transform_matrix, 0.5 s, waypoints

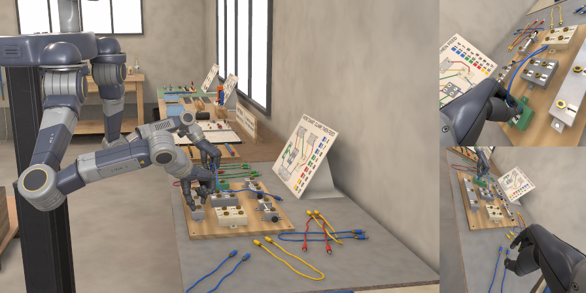R 435 -245 1043, 9 12 -99, 58 80 15, 13, tips 15 27 125, 15 66 125, 6 44 74, -10 40 66, -21 39 60. L 420 351 942, -1 -7 -100, -95 30 -1, 0, tips 16 -37 126, 17 -54 126, 7 -44 65, -10 -43 57, -22 -42 52. Base. Camera 578 -1502 1524, -6 97 -25, 100 6 -1
right matrix: -0.810 0.580 0.087 0.435 0.587 0.801 0.118 -0.245 -0.001 0.146 -0.989 1.043; gripper: 0.013; thumb: 0.015 0.027 0.125; index: 0.015 0.066 0.125; middle: 0.006 0.044 0.074; ring: -0.010 0.040 0.066; little: -0.021 0.039 0.060
left matrix: -0.299 -0.954 -0.010 0.420 -0.952 0.299 -0.067 0.351 0.067 -0.011 -0.998 0.942; gripper: 0.000; thumb: 0.016 -0.037 0.126; index: 0.017 -0.054 0.126; middle: 0.007 -0.044 0.065; ring: -0.010 -0.043 0.057; little: -0.022 -0.042 0.052
base: 0.000 0.000 0.000

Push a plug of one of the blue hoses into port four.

right matrix: -0.810 0.580 0.084 0.438 0.586 0.802 0.115 -0.242 0.000 0.142 -0.990 1.043; gripper: 0.014; thumb: 0.014 0.027 0.125; index: 0.015 0.067 0.125
left matrix: -0.293 -0.956 -0.027 0.419 -0.954 0.294 -0.063 0.352 0.068 0.007 -0.998 0.937; thumb: 0.016 -0.041 0.125; index: 0.017 -0.051 0.125; middle: 0.007 -0.044 0.066; ring: -0.010 -0.042 0.059; little: -0.022 -0.040 0.053
